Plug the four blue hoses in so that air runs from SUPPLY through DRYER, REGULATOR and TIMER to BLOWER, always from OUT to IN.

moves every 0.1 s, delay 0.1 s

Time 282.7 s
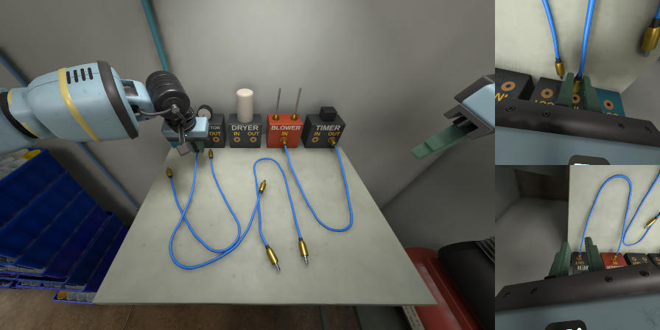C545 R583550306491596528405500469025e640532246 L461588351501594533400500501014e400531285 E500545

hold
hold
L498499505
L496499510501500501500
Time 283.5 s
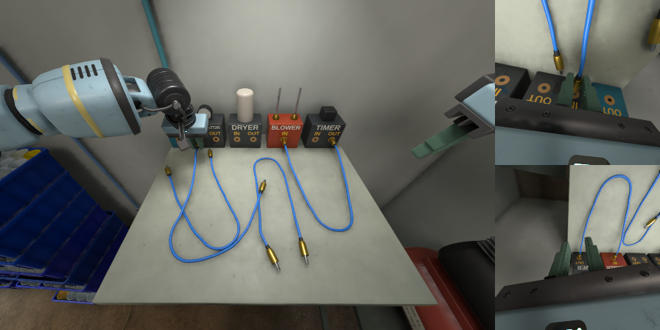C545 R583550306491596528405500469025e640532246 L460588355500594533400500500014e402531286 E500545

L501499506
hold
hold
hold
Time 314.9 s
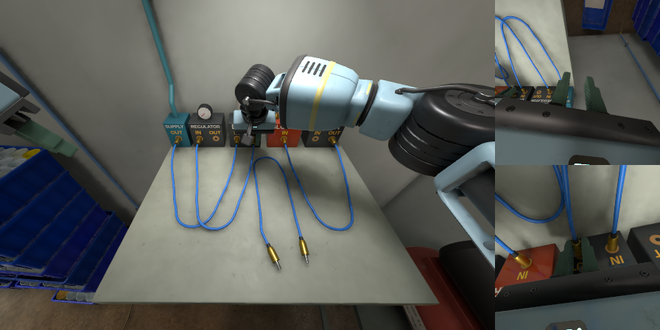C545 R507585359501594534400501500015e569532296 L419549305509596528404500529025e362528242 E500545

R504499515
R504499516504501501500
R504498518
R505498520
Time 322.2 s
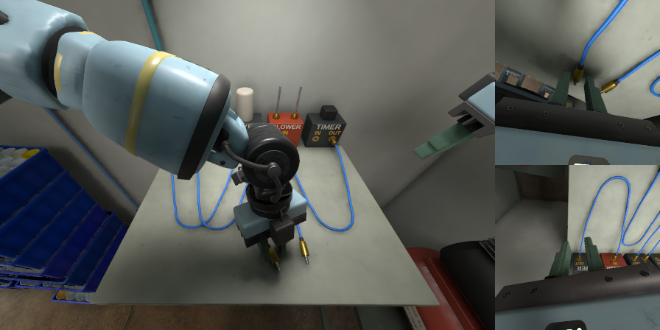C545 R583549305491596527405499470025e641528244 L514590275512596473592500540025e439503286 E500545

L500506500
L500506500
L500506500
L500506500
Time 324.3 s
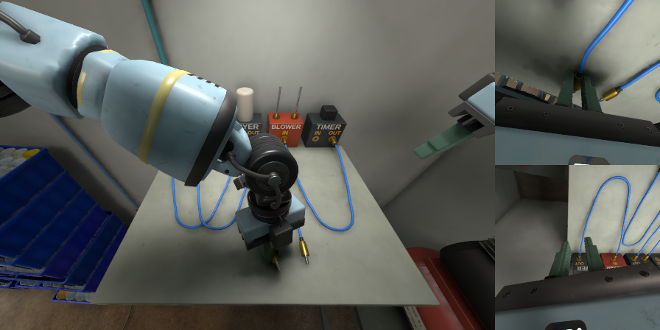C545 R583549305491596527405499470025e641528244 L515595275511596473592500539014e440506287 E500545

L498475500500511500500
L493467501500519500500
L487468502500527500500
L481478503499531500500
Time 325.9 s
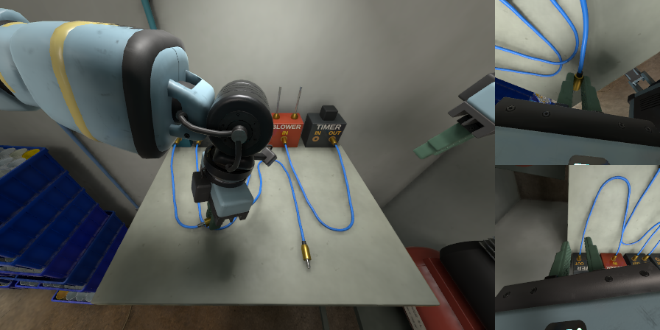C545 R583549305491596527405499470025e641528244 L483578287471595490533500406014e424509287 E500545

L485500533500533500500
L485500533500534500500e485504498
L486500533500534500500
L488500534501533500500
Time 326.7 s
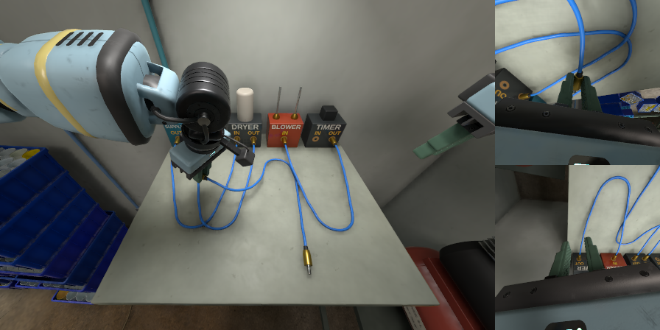C545 R583549305491596527405499470025e641528244 L473578314474595517445500417014e412516286 E500545

L503501544501534500500
L502501544501533500500
L502501543501533500500
L503509539501530500500
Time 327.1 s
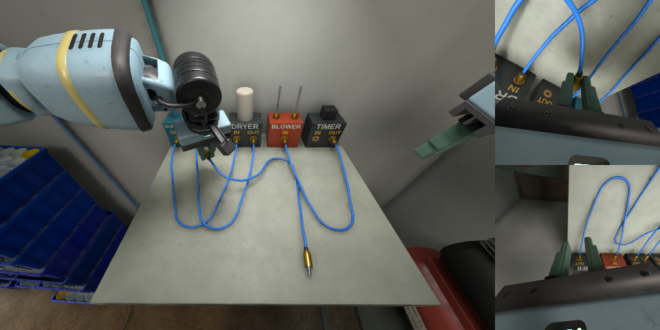C545 R583549305491596527405499470025e641528244 L473578335487595528409500458014e410519287 E500545

L503517534501526500500
L502521525501519500500
L502519516500512500500
L501512508500506500500
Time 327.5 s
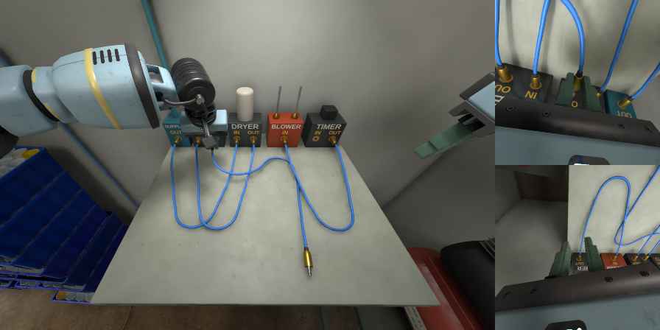C545 R583549305491596527405499470025e641528244 L474584350498595532400500495014e411526289 E500545

hold
hold
hold
L500499504499499500500
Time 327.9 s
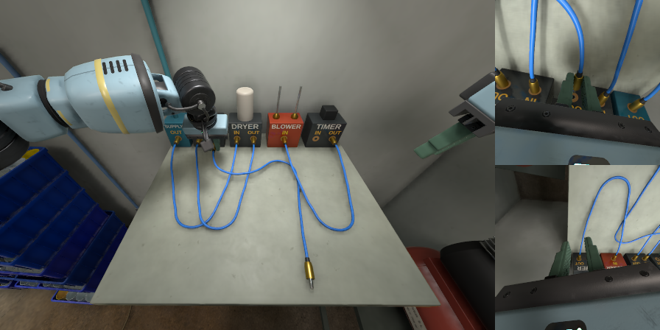C545 R583549305491596527405499470025e641528244 L474587352500595532400500500014e411528289 E500545

L500498509498499499500
L500499509
L500500508
L500500508
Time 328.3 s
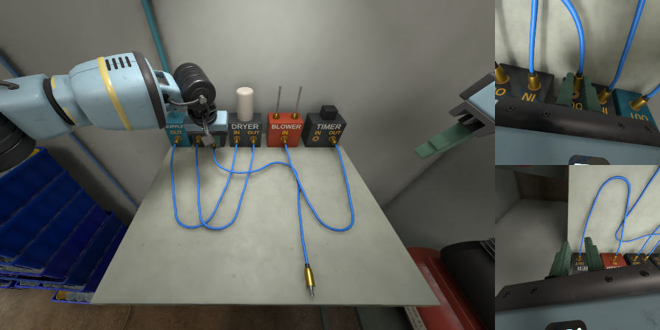C545 R583549305491596527405499470025e641528244 L474587354500595530400501499014e413529290 E500545

L500500507
L500500504
hold
hold
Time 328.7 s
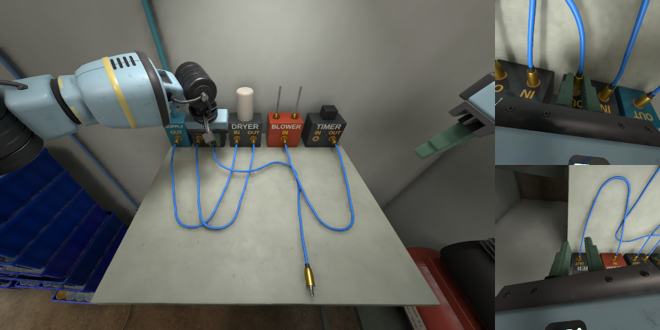C545 R583549305491596527405499470025e641528244 L474587357500596529400501499014e415529291 E500545

L500500503
L500500505
L500499507
L499499509
L499499508
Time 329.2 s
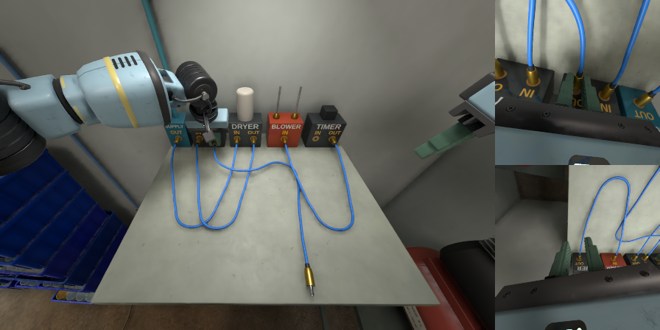C545 R583549305491596527405499470025e641528244 L474587358500596529400501499014e416529291 E500545

L499499509502500501500
L499499512
L499498513
L498498515
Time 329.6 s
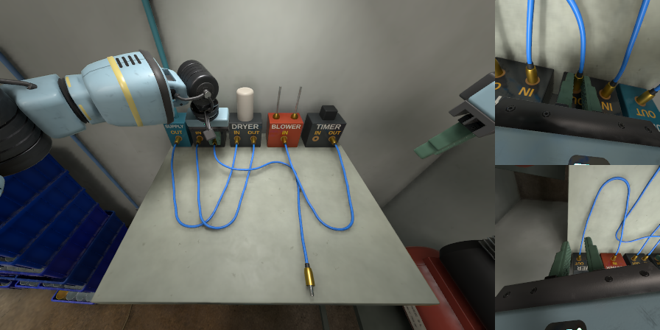C545 R583549305491596527405499470025e641528244 L474587359499596528400499499014e417530292 E500545

L498498514
L498498516
L498498519
L498498521505500499500
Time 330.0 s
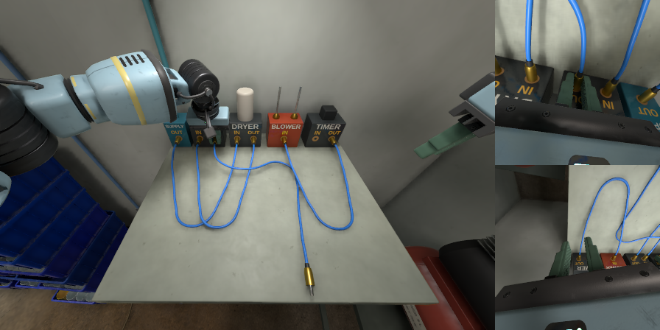C545 R583549305491596527405499470025e641528245 L473587360499596527400499500014e419530293 E500545

L498497522
L498498522
L500502503500500500500
hold
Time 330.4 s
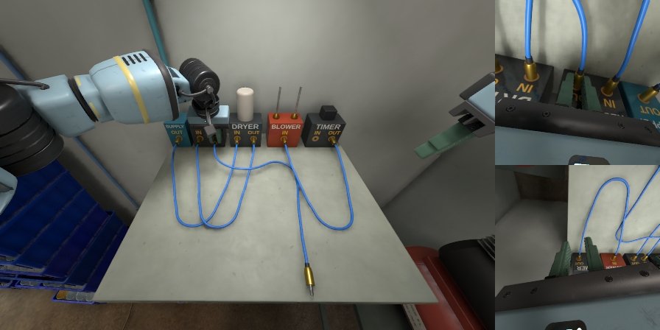C545 R583549305491596527405500470025e641528245 L474587362499597525400499500014e420531294 E500545

hold
hold
hold
hold
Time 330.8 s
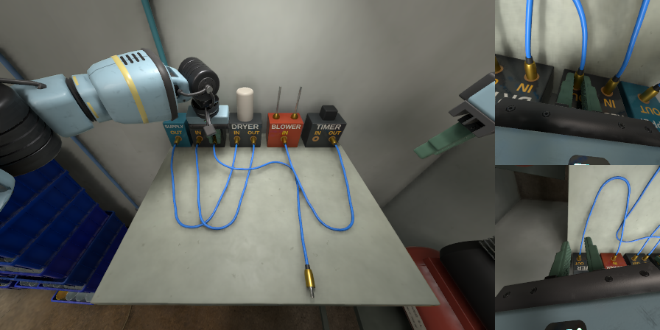C545 R583549305491596527405499470025e641528244 L473587361499597525400499500014e419530293 E500545

L500502501
L500503499
hold
hold
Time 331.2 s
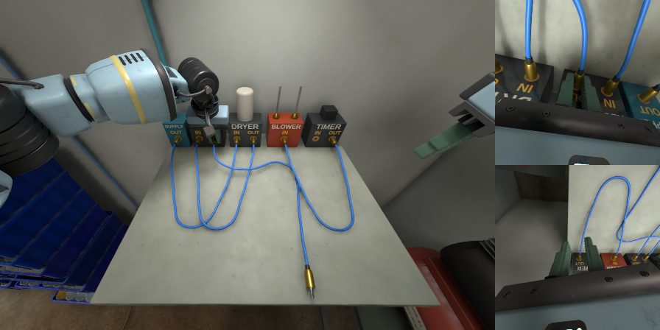C545 R583549305491596527405499470025e641528244 L473587360499597526400499499014e419530292 E500545

L500500500500500500500
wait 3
L500500500500500500511
hold
hold
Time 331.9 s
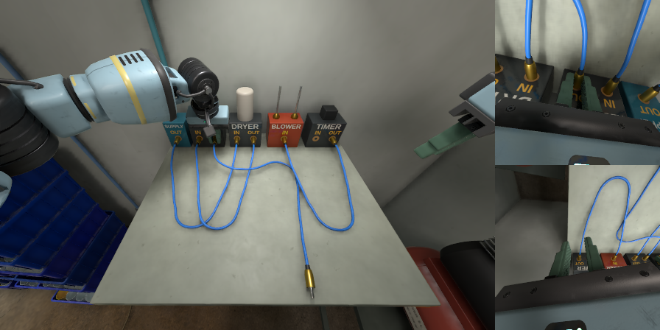C545 R583549305491596527405499470025e641528244 L473587360499597526400499499021e419530292 E500545

hold
L500499499
R497502498500506500500 L500492495499501500500
R494504495500513500500 L499482490499502500500
R490506492500521500500 L496469483500503500500
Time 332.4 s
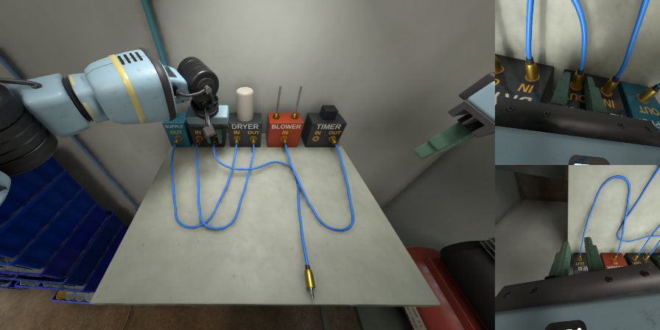C545 R583549305492596527404499473025e641528244 L473586359499597526400499500025e418529292 E500545

R486507489500528500500 L491460477500503500500
R484508488500532499500 L481464471500504500500
R485509488500533499500e491489515 L470474468500505500500
R485509487500532500500e489488515 L463482466500506500500
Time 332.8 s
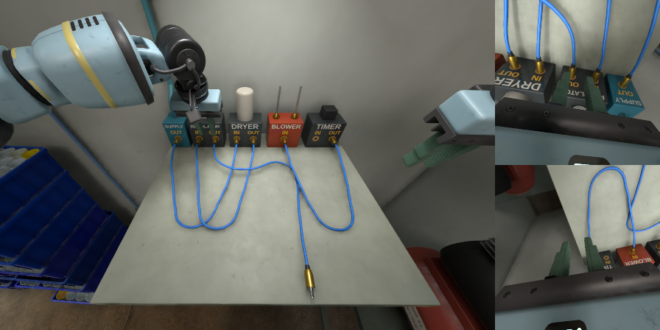C545 R578552301501596528400499505025e638525248 L471573352501597526400500504025e409522287 E500545

R484509487501532500500e487487517 L461483465501506500500
R485509487500533500500 L461484465500505500500
R485509487500533500500 L461485465500505500500
R485510486500533500500 L461485465500505500500
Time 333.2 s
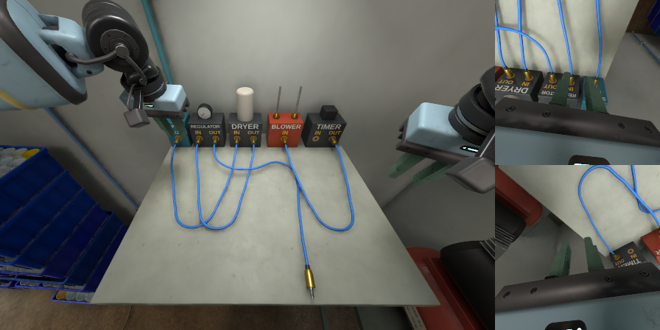C545 R571556296516596524417500555025e633520256 L454563336503596527401500513025e390520276 E500545

R484509486500532500500e481488518 L461485465500505500500e464501464
R484509486500533500500e480487517 L461484465500506500500e466502461
R484509486500533500500e481489516 L462485465500506500500e468506460
R483509486500532500500e481491516 L462485466500505500500e472509460
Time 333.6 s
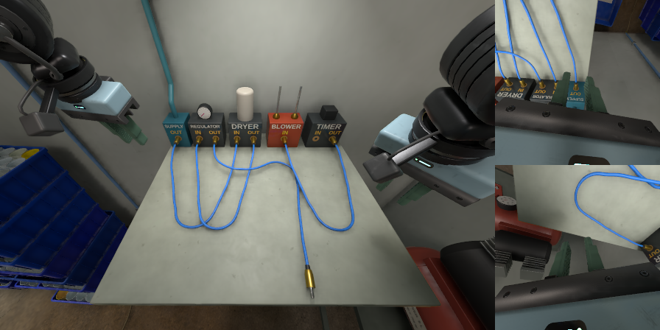C545 R564560290525596514452500588025e625515264 L437556321506596528402500521025e374521260 E500545

R483509486500532500500e482491514 L464486468500505500500e476510461
R483509486500533500500 L470488474500504500500
R483509486501533500500 L479492481500503500500
R483509486500533500500 L489496490
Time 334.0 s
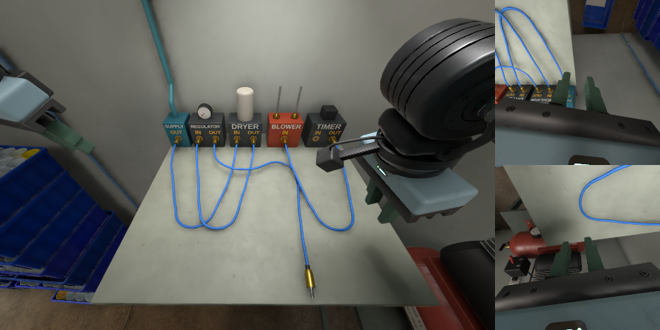C545 R557564284529596501497500600025e617512270 L422550307508596528404500528025e364525244 E500545

R482509486500532500500e487494508 L496498497
R482509486500532500500e488493506
R482509486500532500500e489495505
R482509486500532500500e491496504
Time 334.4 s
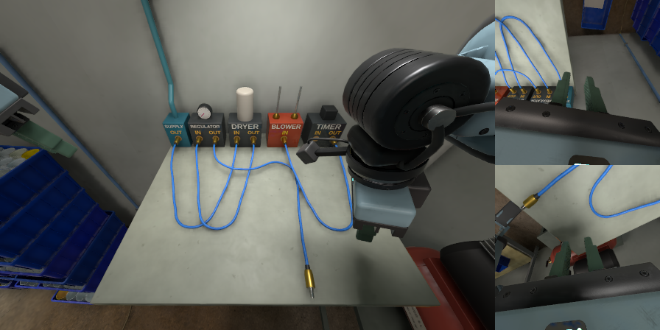C545 R549568277526596487544500590025e610509274 L419549304508596528404500529025e362526241 E500545

R481509486500533500500
R481509487501532500500
R480509487500532500500
R480509487500532500500e498508506
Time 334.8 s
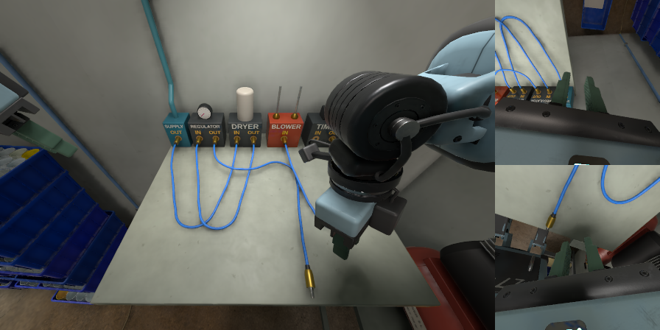C545 R541572271518596477581500559025e607508276 L419549304508596528404500529025e362526241 E500545

R481510487500532500500e499508505
R484518489500531500500e500507504
R487526492500529500500e500508504 L500500500
R492529495500521500500e499510505
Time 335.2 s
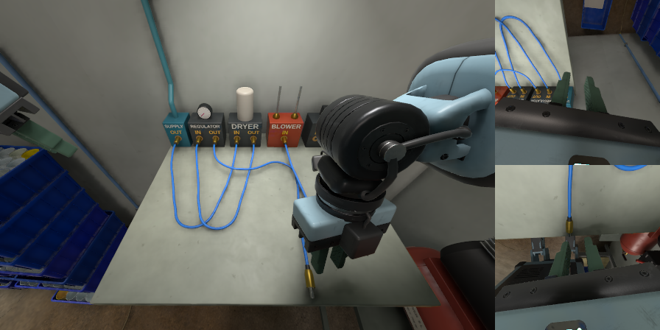C545 R533578266505596471599500516025e605510278 L419549304508596528404500529025e362526241 E500545

R496525498501513500500
R499515499
R500506500500502501500
hold
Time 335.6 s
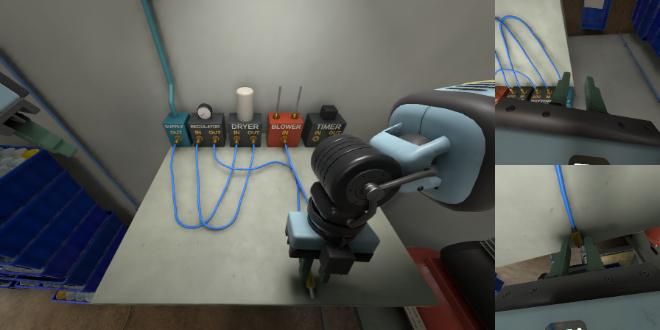C545 R530588265499596471600499494025e605514280 L419549304508596528404500529025e362526241 E500545

R500500500500500500500
hold
hold
R500501501500499500500
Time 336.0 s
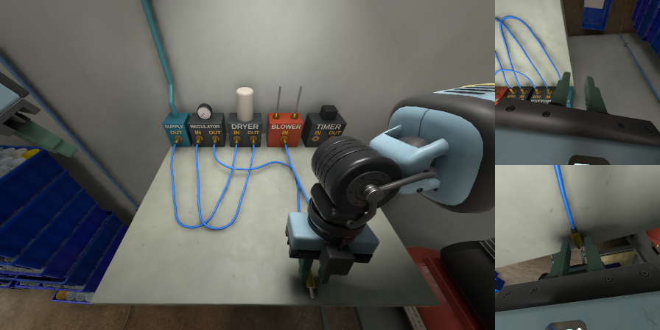C545 R530588265498596471600500493025e605514280 L419549304508596528404500529025e362526241 E500545

R500504502
R500505503500499500500
R500505502
R500506500
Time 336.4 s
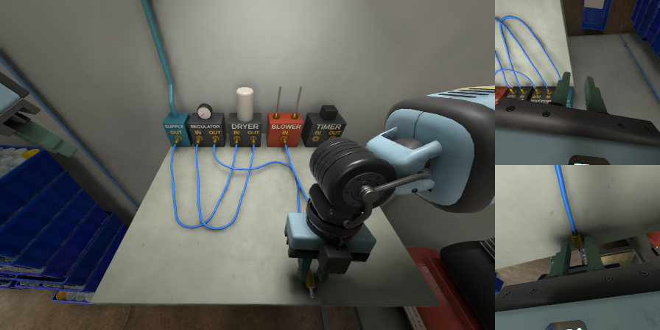C545 R530589266498596471600500494025e605515280 L419549304508596528404500529025e362526241 E500545

R500506499
R500506499
R500506500
R501506500
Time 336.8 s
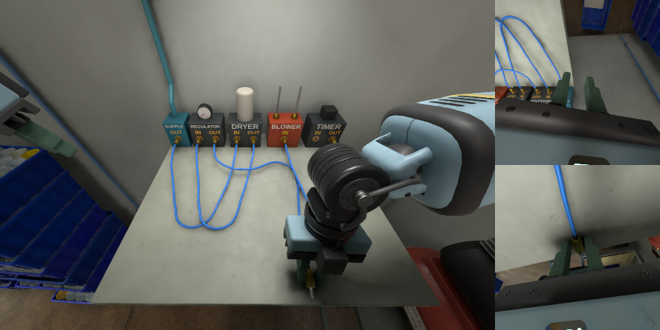C545 R530592265498596471600500495025e605516281 L419549304508596528404500529025e362526241 E500545

R500505500
R500505500
R500500500
hold
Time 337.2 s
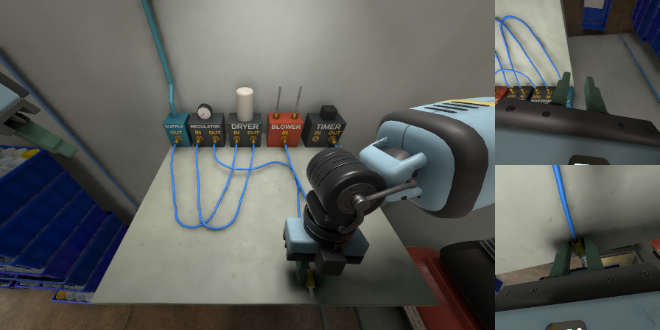C545 R530593266498596471600500495024e605517282 L419549304508596528404500529025e362526241 E500545

hold
hold
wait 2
R500500501500500500476
hold
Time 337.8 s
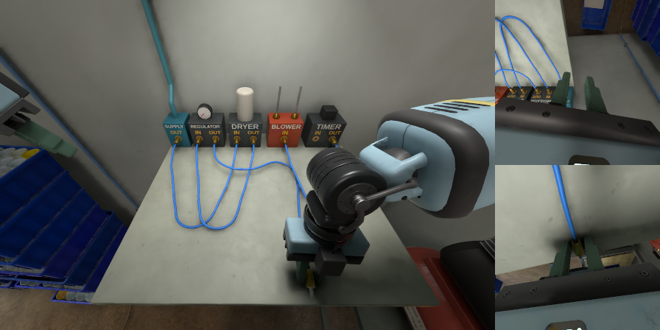C545 R531593265498596471600500495022e605517281 L419549304508596528404500529025e362526241 E500545

R500501500
hold
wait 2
R500488500500496500500
R501476500500490500500
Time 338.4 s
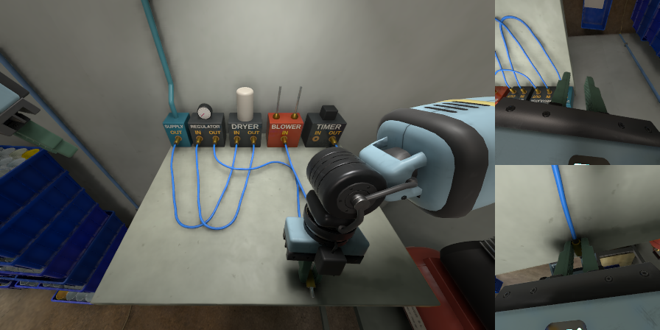C545 R531593266499596471600500495015e605517281 L419549304508596528404500529025e362526241 E500545

R505467503500482500500
R511468505499475500500
R516478507499470500500
R519490509500467500500e502499498
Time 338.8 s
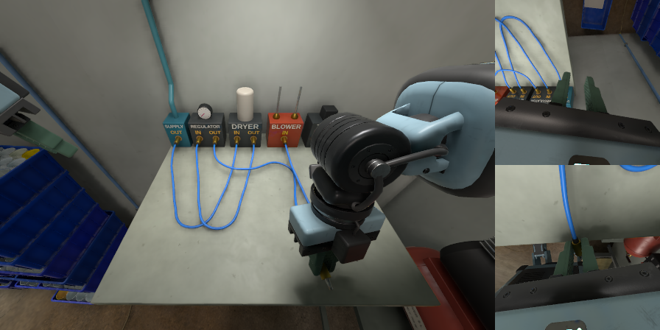C545 R533581267505596471598500519015e605513279 L419549304508596528404500529025e362526241 E500545

R520496510500467499500
R520497511500468499500
R520497511499467500500
R520497511499467500500
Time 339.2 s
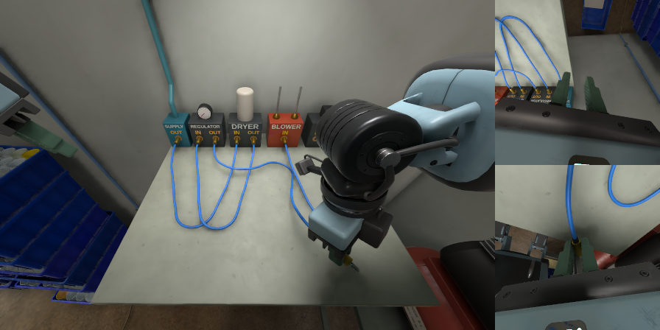C545 R542578271520595478574500567015e607514279 L419549304508596528404500529025e362526241 E500545

R519497513500467500500e507503496
R518497516500468500500e508500494
R516498522500468500500
R514499529500467499500
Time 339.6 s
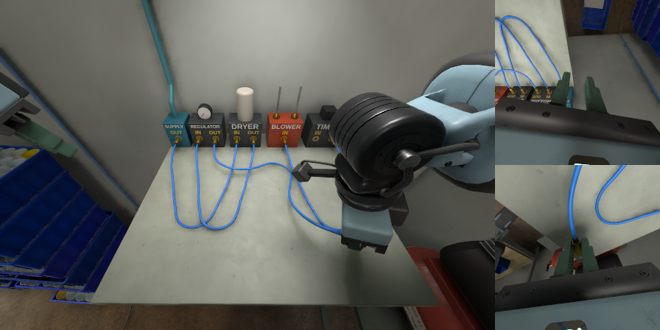C545 R550577278528595490534500594015e611515277 L419549304508596528404500529025e362526241 E500545

R513500534500467499500
R512500537500467500500
R511500538500467500500e509506495
R511500538500467500500e509504494
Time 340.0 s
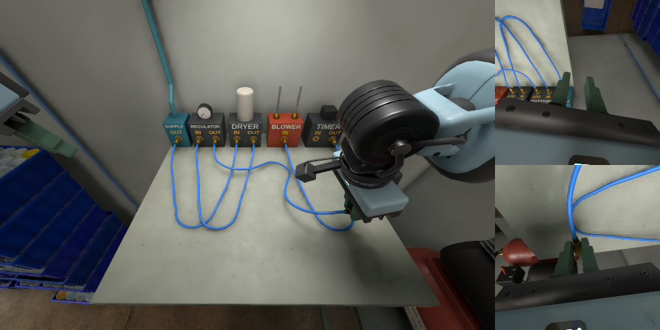C545 R556577292530595504486500599015e614520276 L419549304508596528404500529025e362526241 E500545

R510500539500467500500
R508500541500467500500
R505500544500467500500
R502500547501467500500
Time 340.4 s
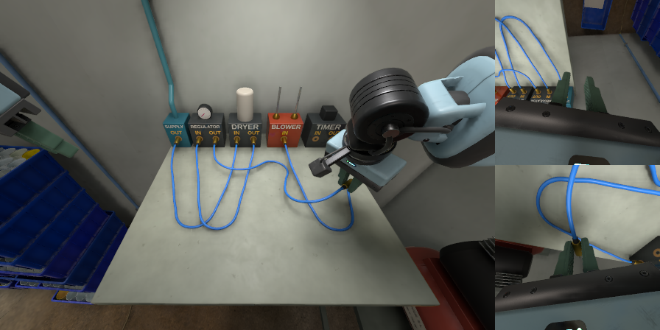C545 R560577310525595518442500581015e618523274 L419549304508596528404500529025e362526241 E500545

R500500550501467500500e499504502
R498500551501467500500
R497499551501466500500
R497501549500467500500
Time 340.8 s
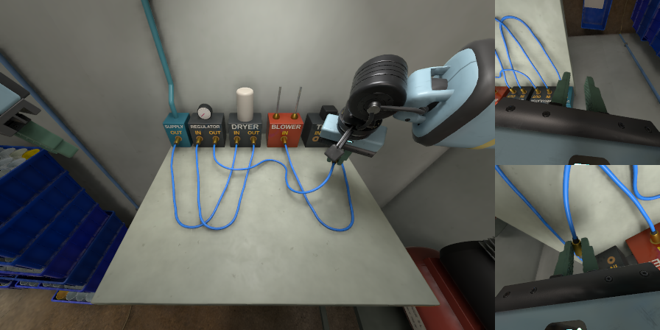C545 R560577329516595527413500550015e618525275 L419549304508596528404500529025e362526241 E500545

R498509543500472500500
R498518536501477500500
R497521526501483500500
R498519516500489501500
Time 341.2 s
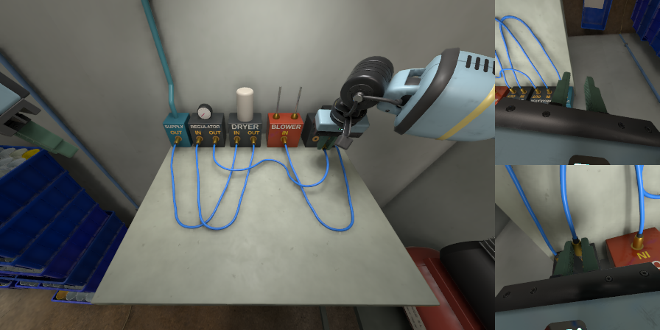C545 R560581349503595532400501507015e615530278 L419549304508596528404500529025e362526241 E500545

R498512507500494501500
hold
hold
hold
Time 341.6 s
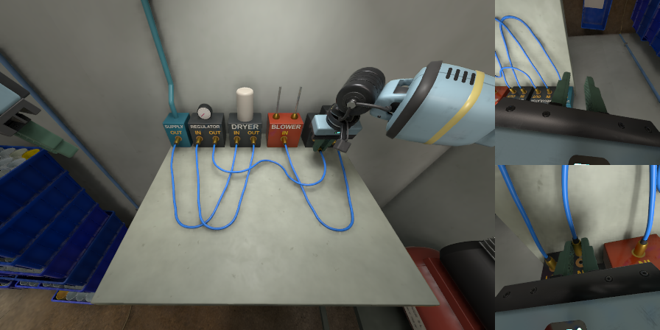C545 R559586352500595532400500499015e614533280 L419549304508596528404500529025e362526241 E500545

hold
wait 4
R501499504500501500500
R502499509500502499500
R502500509
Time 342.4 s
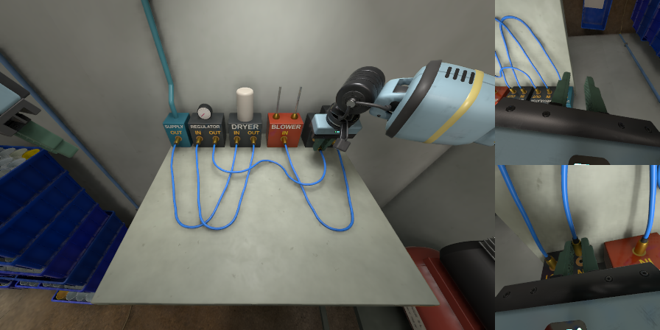C545 R559585352500595532400500500015e613533280 L419549304508596528404500529025e362526241 E500545

R501500508
R500500508
R500500507e496498503
R500500505e497497502
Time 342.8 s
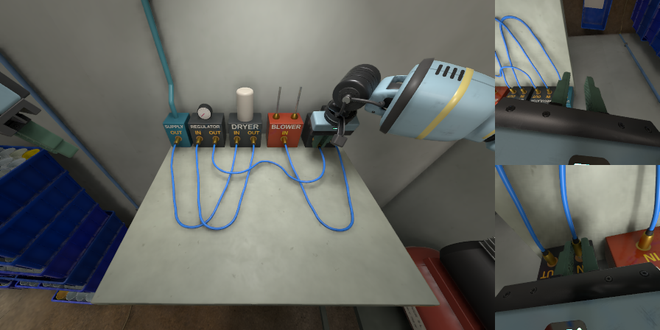C545 R560585356501595532400501501015e611533282 L419549304508596528404500529025e362526241 E500545

hold
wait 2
R500499503
R501499506
R501499508501500501500
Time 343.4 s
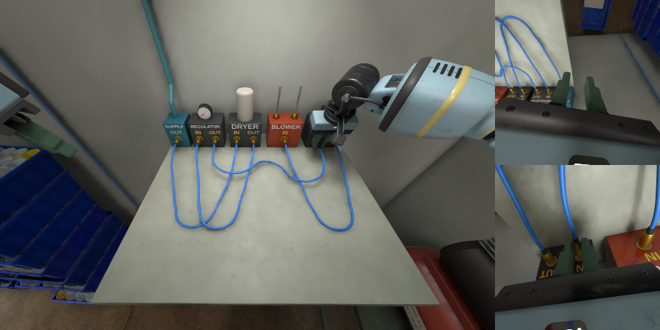C545 R560585357501595531400501501015e610532282 L419549304508596528404500529025e362526241 E500545

R501499508
R501499509
R501499511502500500500
R501498512
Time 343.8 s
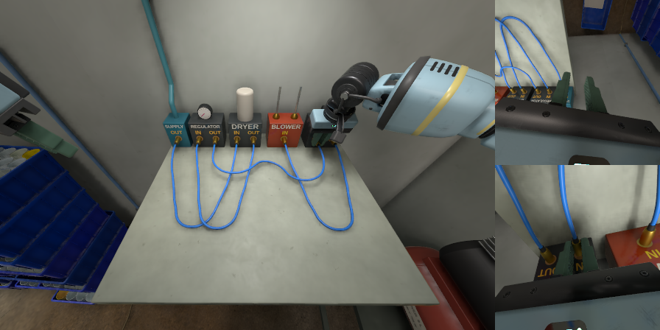C545 R560585358500595530400500501015e609533283 L419549305508596528404500529025e362526241 E500545

R501498513
R501498513
R502498515
R502497517504500501500
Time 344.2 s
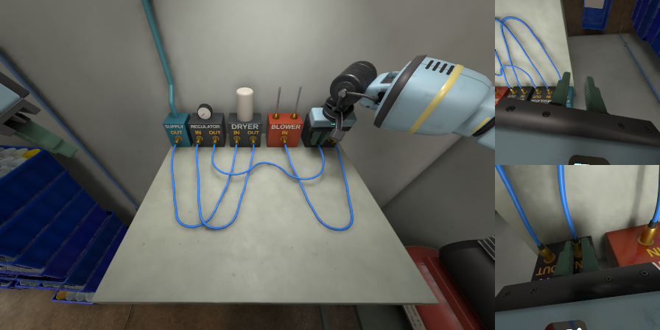C545 R560585360500596529400500500015e608533284 L419549305508596528404500529025e362526241 E500545

R502497520
R502497521
R502498521
R502498523
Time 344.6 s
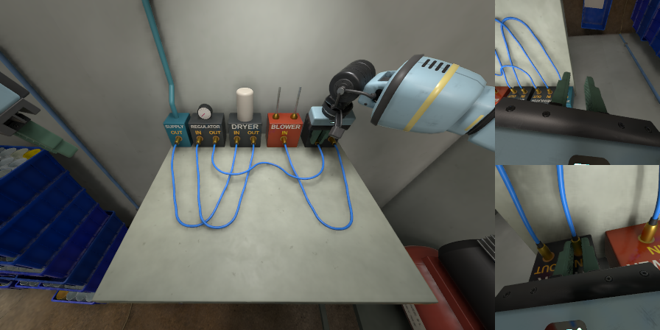C545 R560585361500596528400500500015e606533286 L419549305508596528404500529025e362526242 E500545

R500503504500500500500
hold
hold
hold
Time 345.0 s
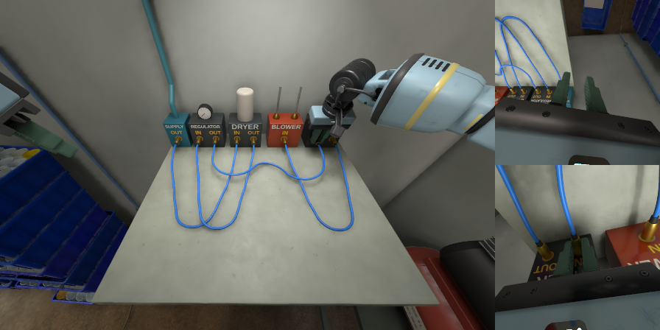C545 R560585361500596526400500501015e606533285 L419549304508596528404500529025e362526241 E500545

hold
hold
R499503503
R500503501
R500503499
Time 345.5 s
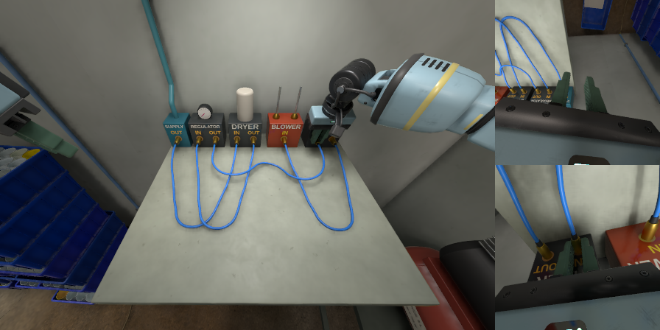C545 R560585361500596527400500501015e606533285 L419549304508596528404500529025e362526241 E500545

R499503498
hold
hold
R500500500500500500500
